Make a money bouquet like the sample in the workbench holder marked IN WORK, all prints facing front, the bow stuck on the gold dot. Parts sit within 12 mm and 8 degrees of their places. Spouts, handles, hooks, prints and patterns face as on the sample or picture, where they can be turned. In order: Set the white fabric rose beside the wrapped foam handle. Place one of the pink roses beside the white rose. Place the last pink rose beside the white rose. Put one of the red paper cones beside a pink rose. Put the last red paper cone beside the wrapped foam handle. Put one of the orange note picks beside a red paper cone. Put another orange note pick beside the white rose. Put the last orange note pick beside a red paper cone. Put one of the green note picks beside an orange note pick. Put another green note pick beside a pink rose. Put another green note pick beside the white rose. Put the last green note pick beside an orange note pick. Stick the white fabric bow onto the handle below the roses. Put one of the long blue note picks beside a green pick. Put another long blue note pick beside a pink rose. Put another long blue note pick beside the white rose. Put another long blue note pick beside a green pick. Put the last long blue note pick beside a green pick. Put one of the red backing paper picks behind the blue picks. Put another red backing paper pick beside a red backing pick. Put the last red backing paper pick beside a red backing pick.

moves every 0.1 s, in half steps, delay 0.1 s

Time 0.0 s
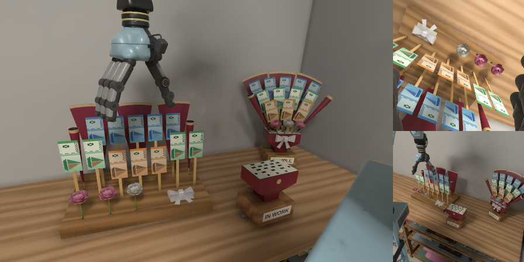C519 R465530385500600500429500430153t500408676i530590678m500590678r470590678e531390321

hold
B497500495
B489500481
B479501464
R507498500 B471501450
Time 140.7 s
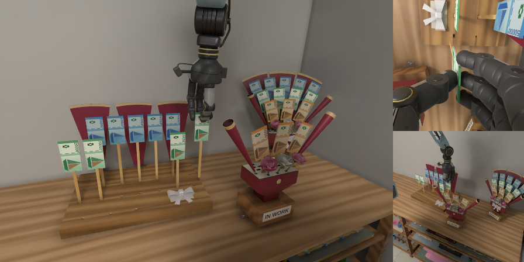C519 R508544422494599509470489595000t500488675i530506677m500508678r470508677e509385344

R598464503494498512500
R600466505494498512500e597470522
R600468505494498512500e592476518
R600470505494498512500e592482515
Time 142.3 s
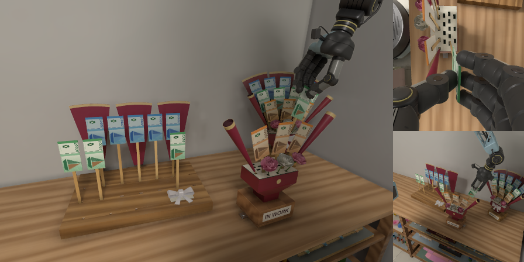C519 R589524420462592494468493594000t500488675i530506677m500508678r470508677e580375354

R504504492498500501500
hold
hold
hold
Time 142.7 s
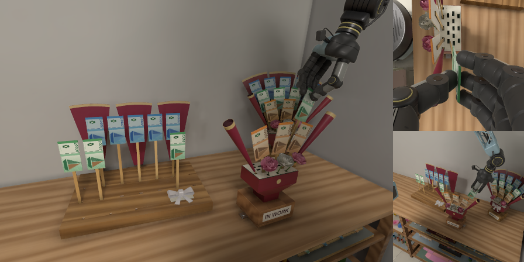C519 R590525419462592493468493594000t500488675i530506677m500508678r470508677e582375354

R500502497m500490495
R501506494
R501510494
R499510496
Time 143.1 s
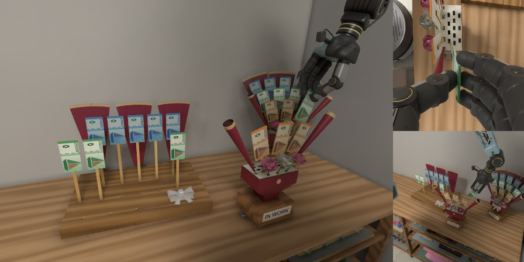C519 R591526418462592493467493594000t500488675i530506677m500508678r470508677e583375354

R498510497
R496508498
R496508498
R495508496502500499500
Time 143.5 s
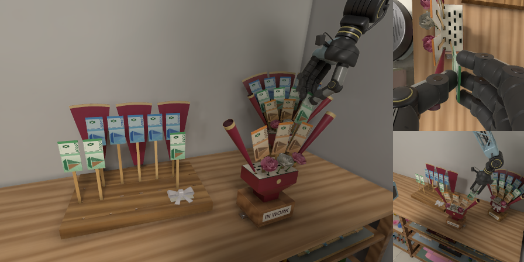C519 R590528418462592493467493594000t500488675i530506677m500508678r470508677e583376354

R494512495
R492512496
R492512496
R492514496
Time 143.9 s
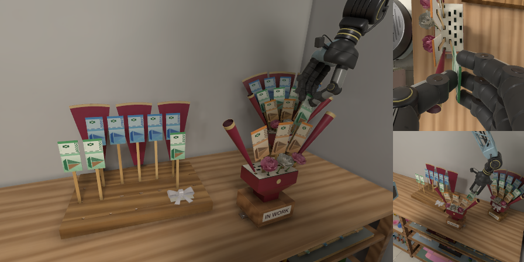C519 R589529417462592494467493594000t500489675i530506677m500508677r470508677e583376354

R492514496502500499500
R492512496
R492512496
R493514497
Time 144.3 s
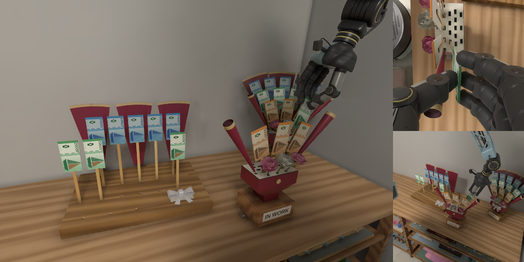C519 R588531416463593495467492594000t500489675i530506677m500508677r470508677e583377355

R493514497
R493514497
R493514497
R493514497
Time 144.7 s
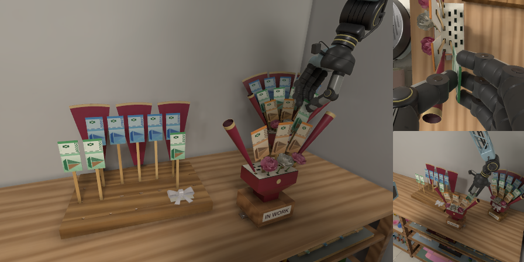C519 R588534416463593495467492594000t500489675i530506677m500508677r470508677e583378355

R495514496
R495514496
R494514495
R492514496
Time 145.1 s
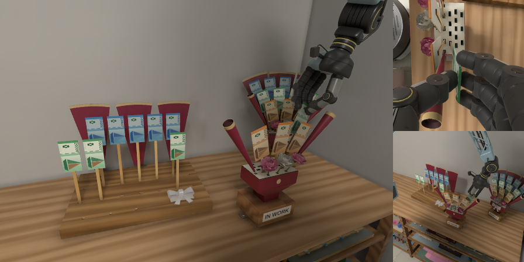C519 R587536415463593495467492594000t500489675i530506677m500508677r470508677e583379356

R493514497
hold
R497506500
hold
